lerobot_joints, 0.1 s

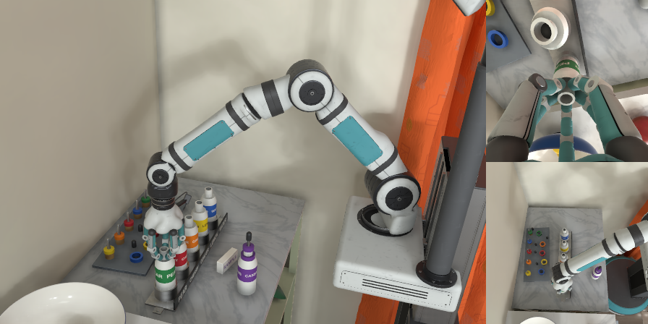R joints -18 36 93 0 51 -91, 614 186 152, 1 1 -100, -34 94 0, 19, tips 0 -17 147, 15 -5 147, 10 14 146, -11 14 147, -17 -6 146. Torso joints 757. Base. Camera 139 1166 995, 23 -85 -46, -96 -28 4
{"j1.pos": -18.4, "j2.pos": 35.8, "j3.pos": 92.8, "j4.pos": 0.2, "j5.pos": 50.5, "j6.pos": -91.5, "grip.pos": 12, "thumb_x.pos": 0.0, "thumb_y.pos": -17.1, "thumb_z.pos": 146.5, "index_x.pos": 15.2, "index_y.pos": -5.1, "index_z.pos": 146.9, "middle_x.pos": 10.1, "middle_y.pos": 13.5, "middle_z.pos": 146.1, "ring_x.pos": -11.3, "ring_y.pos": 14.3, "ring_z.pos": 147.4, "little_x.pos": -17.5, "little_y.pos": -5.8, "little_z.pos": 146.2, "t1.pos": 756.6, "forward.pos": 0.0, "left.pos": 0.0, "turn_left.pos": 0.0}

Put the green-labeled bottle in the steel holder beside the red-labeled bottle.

{"j1.pos": -18.4, "j2.pos": 36.6, "j3.pos": 92.8, "j4.pos": 0.2, "j5.pos": 49.6, "j6.pos": -91.5, "grip.pos": 3, "thumb_x.pos": 0.0, "thumb_y.pos": -4.0, "thumb_z.pos": 139.5, "index_x.pos": -4.3, "index_y.pos": 1.2, "index_z.pos": 134.6, "middle_x.pos": -1.5, "middle_y.pos": 0.3, "middle_z.pos": 135.5, "ring_x.pos": 2.4, "ring_y.pos": -2.8, "ring_z.pos": 135.4, "little_x.pos": 0.5, "little_y.pos": -2.3, "little_z.pos": 135.3, "t1.pos": 756.6, "forward.pos": 0.1, "left.pos": 0.1, "turn_left.pos": 0.0}
